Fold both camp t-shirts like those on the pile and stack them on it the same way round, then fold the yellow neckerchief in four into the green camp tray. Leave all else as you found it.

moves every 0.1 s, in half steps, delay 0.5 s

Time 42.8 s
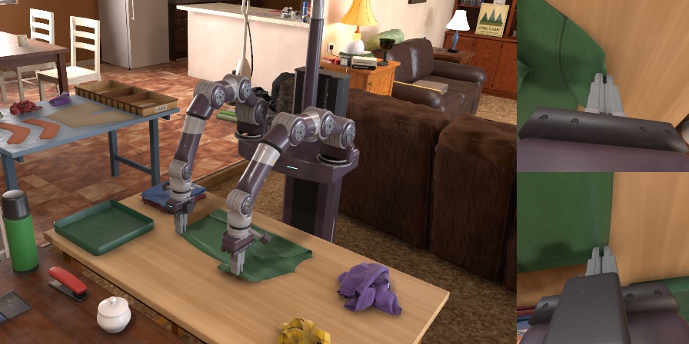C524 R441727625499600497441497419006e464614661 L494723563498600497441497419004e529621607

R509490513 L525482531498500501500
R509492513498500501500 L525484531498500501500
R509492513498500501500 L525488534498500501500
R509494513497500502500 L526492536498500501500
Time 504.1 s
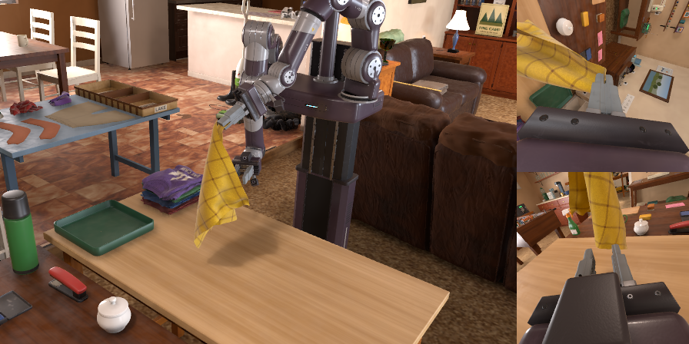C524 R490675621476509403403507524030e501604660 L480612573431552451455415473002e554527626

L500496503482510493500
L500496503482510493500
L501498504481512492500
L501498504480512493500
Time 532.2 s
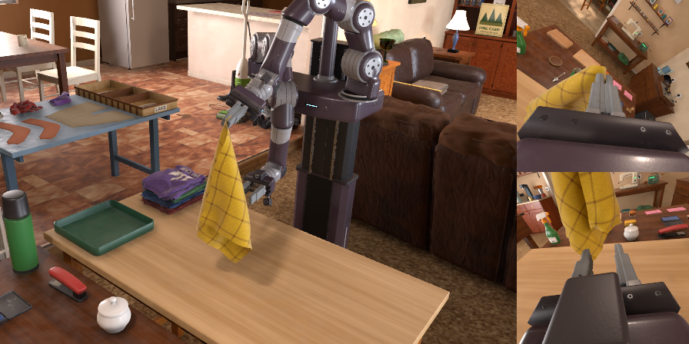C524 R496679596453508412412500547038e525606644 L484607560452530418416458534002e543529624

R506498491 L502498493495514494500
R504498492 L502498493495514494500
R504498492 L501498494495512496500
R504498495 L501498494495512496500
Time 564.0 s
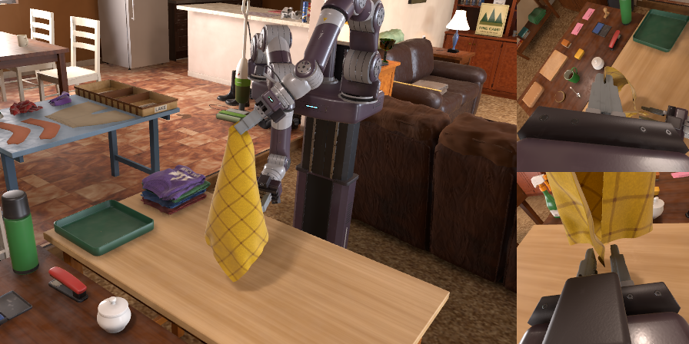C524 R503681576465539415408501538026e523591637 L491611560425564485517540590002e563527612

hold
R500498503
hold
hold
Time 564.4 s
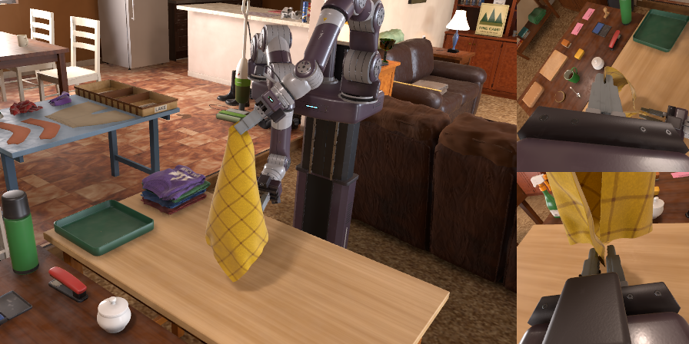C524 R503681576465539415408501538016e523591637 L491611560425564485517540590002e563527612

hold
hold
hold
hold
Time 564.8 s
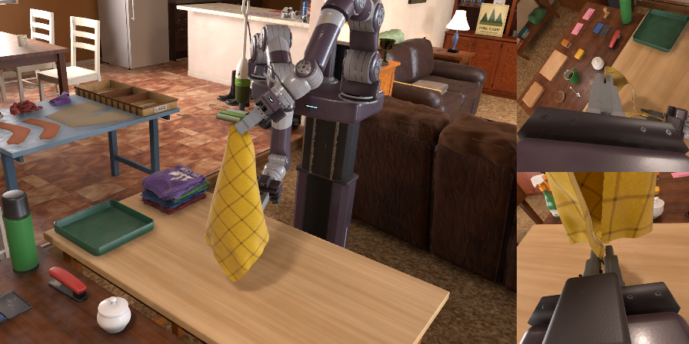C524 R503681576465539415408500538011e523591637 L491611560425564485517540590002e563527612

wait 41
R500498503500500500495
R500498503500500500495
hold
hold
hold
R500498503500500500490
hold
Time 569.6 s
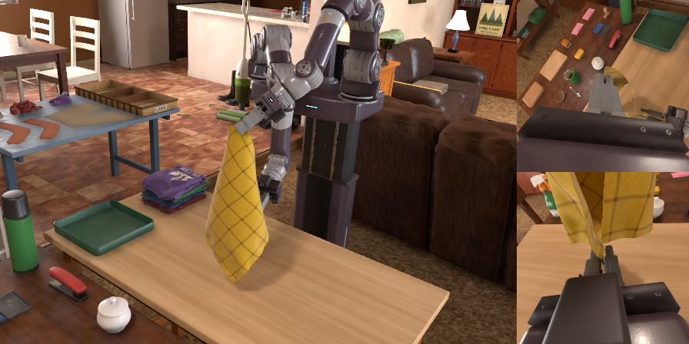C524 R503681576465539415408500538006e523591637 L491611560425564485517540590002e563527612

hold
hold
hold
hold
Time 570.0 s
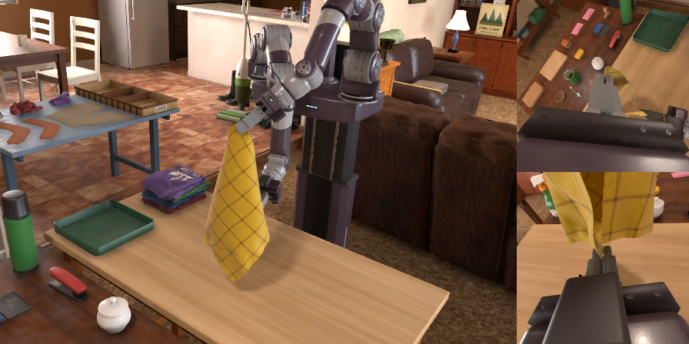C524 R503681576465539415408500538006e523591637 L491611560425564485517540590002e563527612

hold
hold
hold
hold
hold
R498498504
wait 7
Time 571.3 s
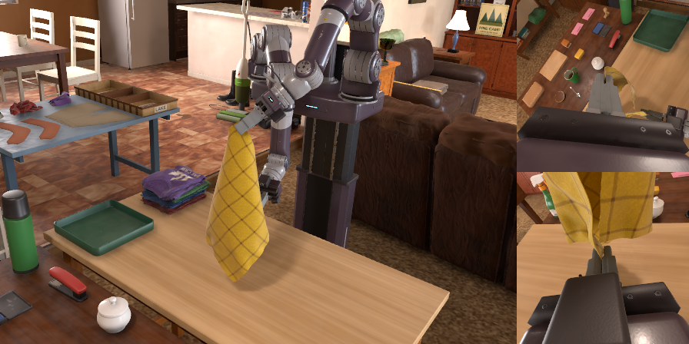C524 R503681576465539415408500538006e522591637 L491611560425564485517540590002e563527612

R498498507501498502500 L500498503503494500500
R493496510502496506500 L501498502507488502500
R489492516503494508500 L501498502508486504500
R486492518506494508500 L503498500509482506500
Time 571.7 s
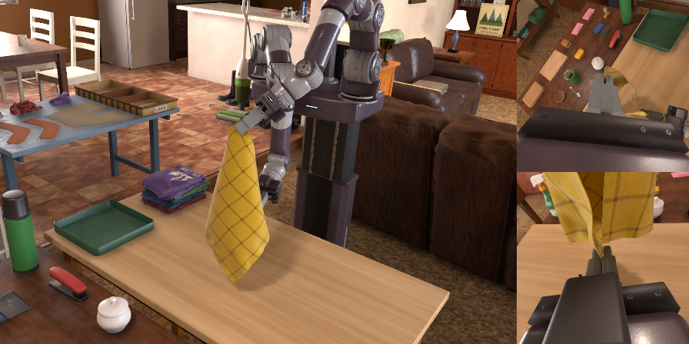C524 R503681576465539415408500538006e522591637 L491611560425564485517540590002e563527612

R486490521507492510500 L504498499510478507500
R483490523507492512500 L506500498513476508500
R480488523507492512500 L507500500514474509500
R477488525510490513500 L509500498516472511500
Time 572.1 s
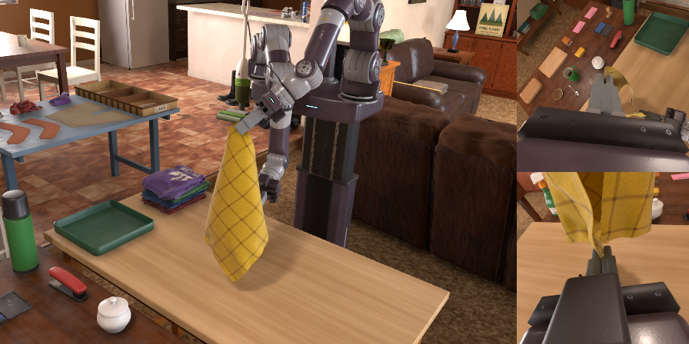C524 R502680577466539415407496536006e521590637 L492611560425564483509536593002e563527613

R471486525510490513500 L512500499517470512500
R468484524508488514500 L514502499517470512500
R468484524509488516500 L517502502517470512500
R467484523509488516500 L518504504517468512500
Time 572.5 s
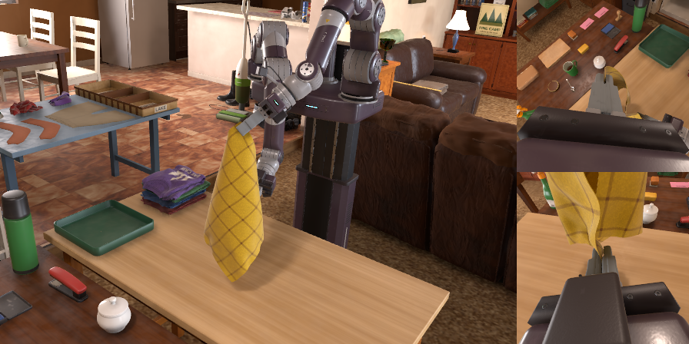C524 R498679581468541415405488530005e518587637 L493611559425562477493528596002e564527614

R463482521508488514500 L522506506517468512500
R460480517508488514500 L523506507515470514500
R461480515508488514500 L523506510515470514500
R464480512509488516500 L521506511515470514500
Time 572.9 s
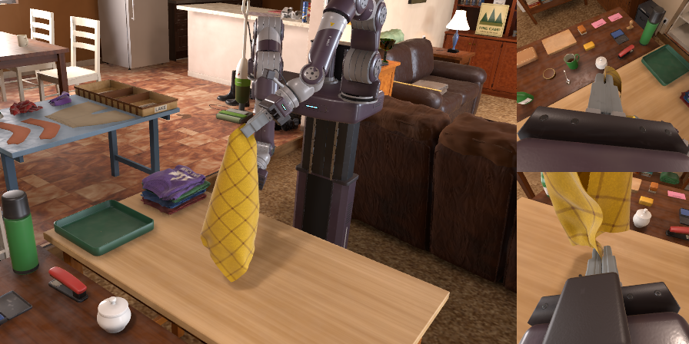C524 R492676586471544415405476520005e511583637 L495612558426558467470514594002e565528617

R467480513509488516500 L520508513516470515500e501498512
R468480514508488514500 L518508511516470515500
R468480514508488514500 L518510511516472515500
R467480513508488514500 L517510512516472515500
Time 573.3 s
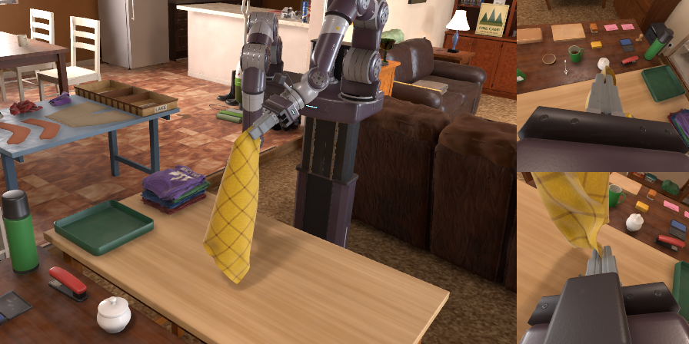C524 R484672590473547416407464509005e501578638 L500613559429556457448498585002e567528621

R467478510508488514500 L518508514515470514500
R469478509506486515500 L520510517515470514500
R469478509508486514500 L519510518515472516500
R468476504508488514500 L517512520515472516500
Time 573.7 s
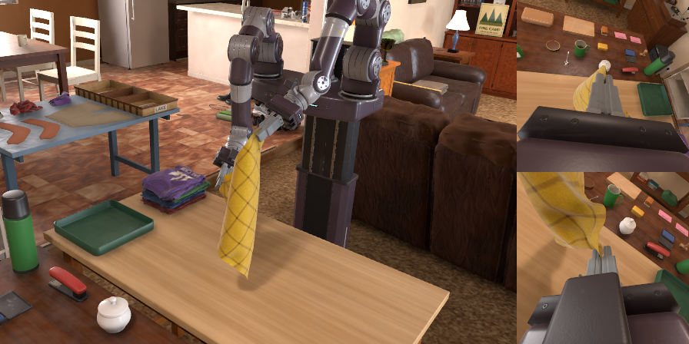C524 R476668593476550417412453498005e492572641 L505616561433554448431482570002e568529624

R470476503509488516500 L517514522516470515500
R470474500508486517500 L518512524516470515500
R472474499506486515500 L518514527515470516500
R473476498508486514500 L516516528515470516500
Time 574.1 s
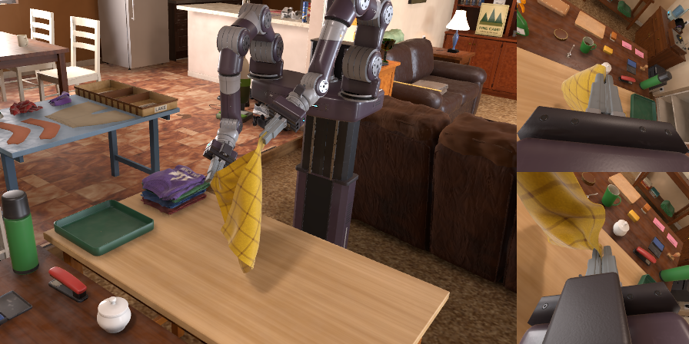C524 R468663595479552417419443485005e482565645 L509618564440553440420464548002e568530628

R476474501508486514500 L513514523515472516500
R478474504508486514500 L510514520515472516500
R482474506506486515500 L506514518515470516500
R482474506505486514500 L506516518513470518500
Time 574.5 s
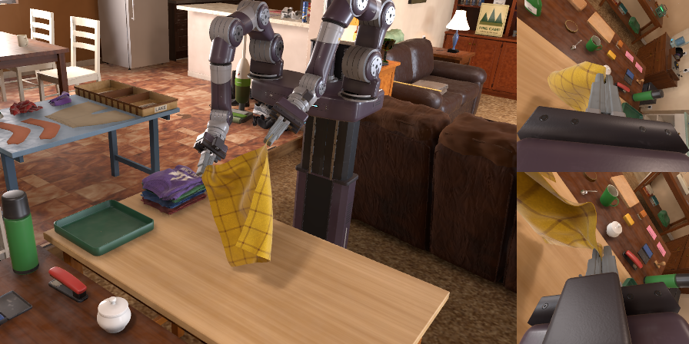C524 R462658595480555419428436474005e478560648 L512621568447554434417451527002e568530631

R484474505507486512500 L506516518513470518500
R485474506508486514500 L504514519515470516500
R486474505506484515500 L504514522515470516500
R486476505506484515500 L504514522513470518500
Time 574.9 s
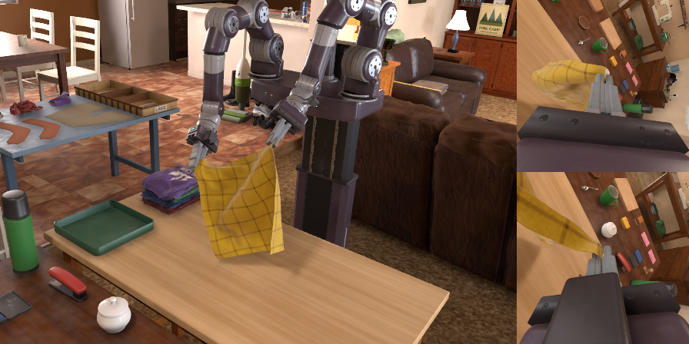C524 R456653595483558420440430462005e474552652 L515625574457555429422438499002e564531633

R486476505506484515500 L503514520512470516500
R488476504505484514500 L501512522513470518500
R490476503505486514500 L501512522513468518500
R491478504507486512500 L501512522513468518500
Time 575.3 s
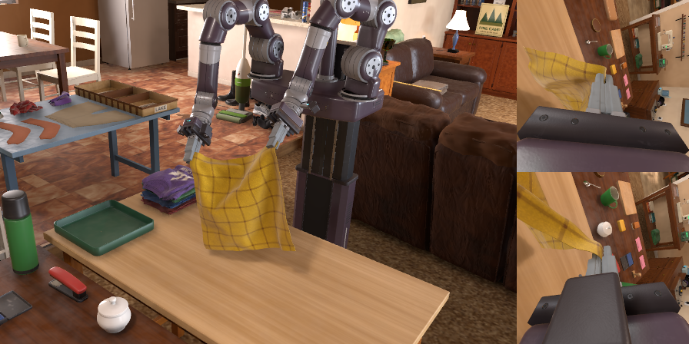C524 R452648596485560421451427453005e472548655 L516628577466557426432430478002e561532634

R490480503507484512500 L500512523510470517500
R491480502505484514500 L500510523510472517500
R492484503505486514500 L500508520509474516500
R495484504504488512500 L499506518508476514500
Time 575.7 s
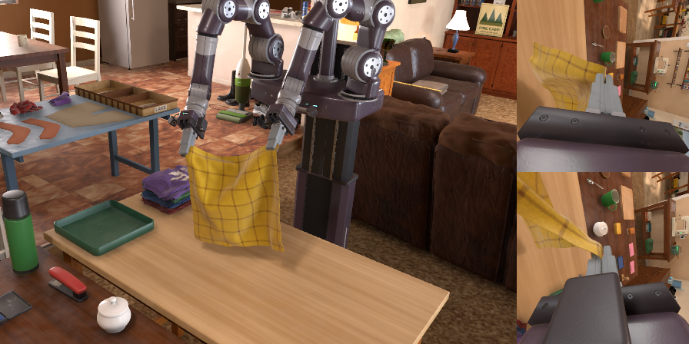C524 R449643597488562422465424445005e471543659 L516632581475560424449425457002e556533636

R497486502504490509500 L499504516507478512500
R497488502503490508500 L501502514507480512500
R498492501502492506500 L501502512506484511500
R498492501502494506500 L500502510503488508500
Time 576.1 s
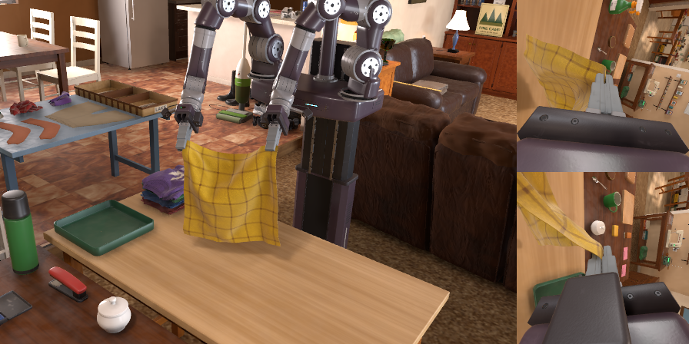C524 R446639597490565424480424438005e471539661 L515634586485564425471424442002e552534639

L502500506502492503500
hold
L503498500
hold
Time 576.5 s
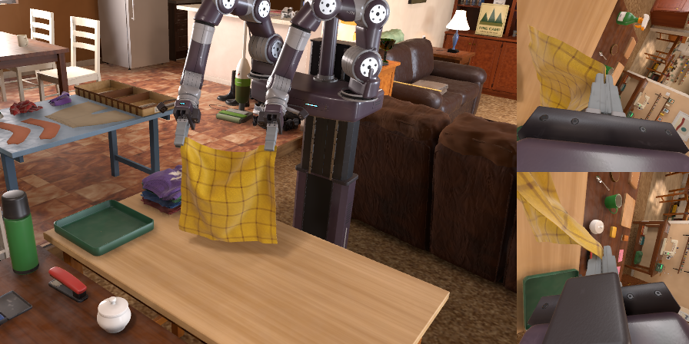C524 R445637598492566425490425435005e471537662 L515635589491566426488425435002e549535640

hold
hold
R504498499 L503498500
L504498499
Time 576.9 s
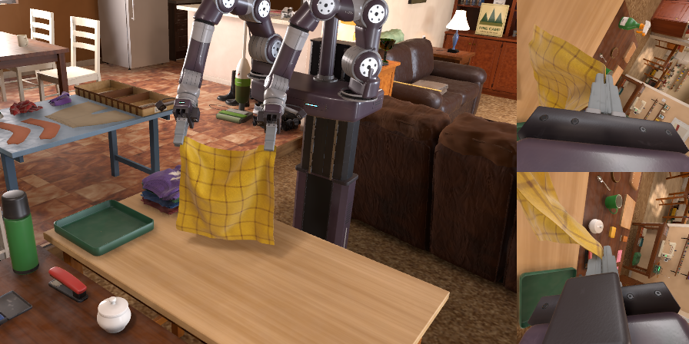C524 R444636598492567426493425434005e471536663 L515636590493567426493426433002e548535641

R506498501
hold
hold
hold
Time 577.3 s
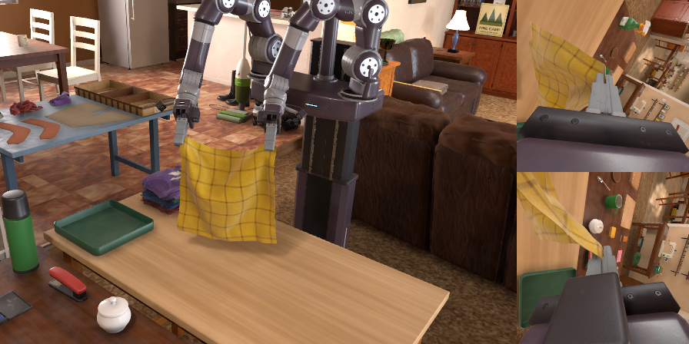C524 R445636598492567426493425434005e471536663 L515636590493567426493426433002e548535640

hold
L503500500
hold
hold
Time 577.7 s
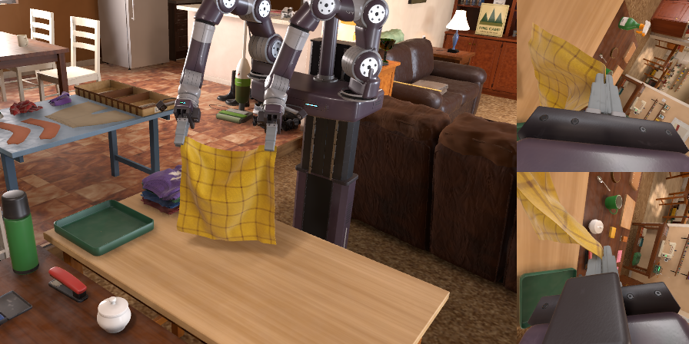C524 R445636597492567426493425434005e471536663 L515636590493567426493426433002e549535640

hold
hold
hold
hold
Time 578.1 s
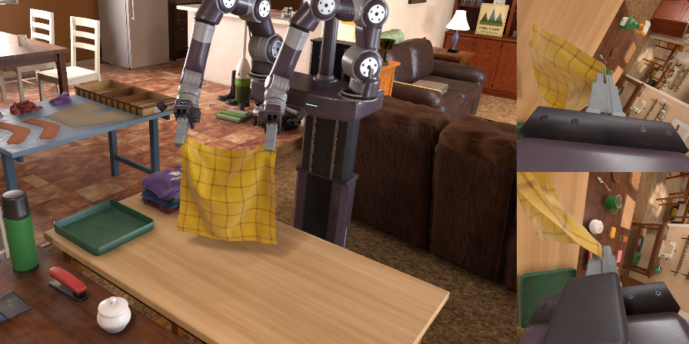C524 R445636597492567426493425434005e471536663 L515636590493567426493426433002e549535640

B500499505
B500498514
B500496524
B499495533
B499494542
B500493550
B500491557
B499490564
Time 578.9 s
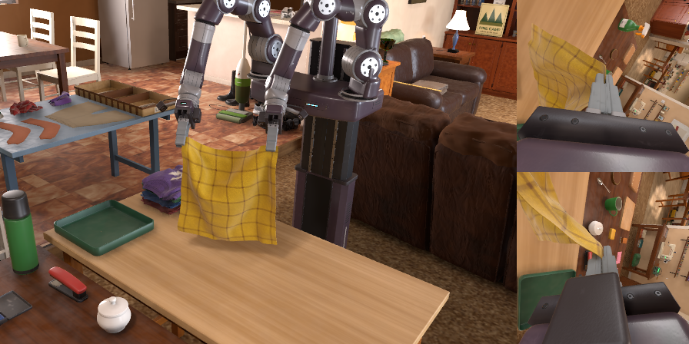C524 R447636596493567426494425434005e471536661 L517636589494567426494426433002e549535640

B499490569
B500489573
B500488577
B499488579
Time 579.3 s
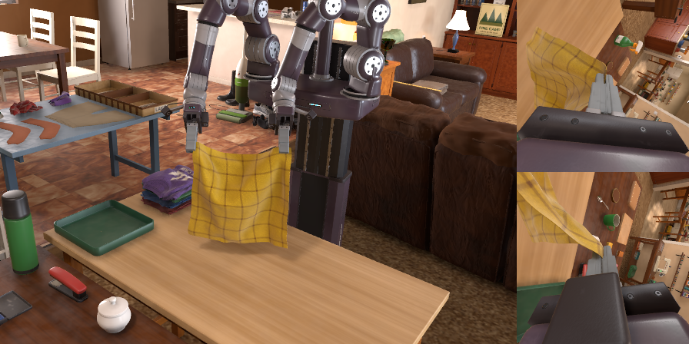C524 R457636584502567425502425434005e473536652 L527636587503567426502426433002e553535641

B499488580
B500488580
B500488578
B499489576
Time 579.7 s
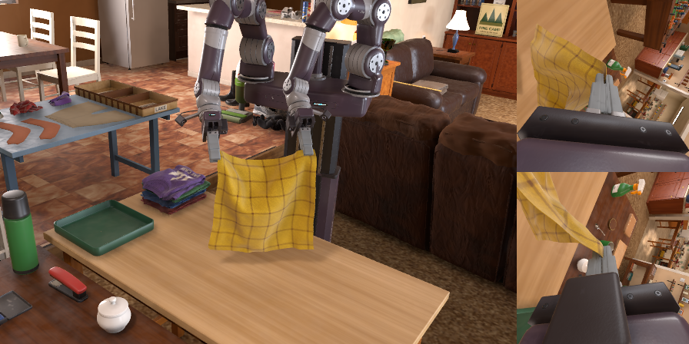C524 R477636569518567428516425435005e479536638 L546636585519567428516426435002e560535644

B499489573
B500490568
B500491562
B499492555
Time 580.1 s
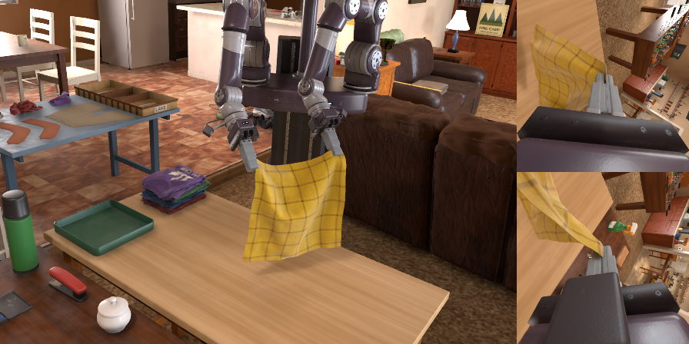C524 R505636556535567434531425441005e490536624 L567636589536567435531426441002e567535649

B499492548
B500494540
B500495532
B500497522
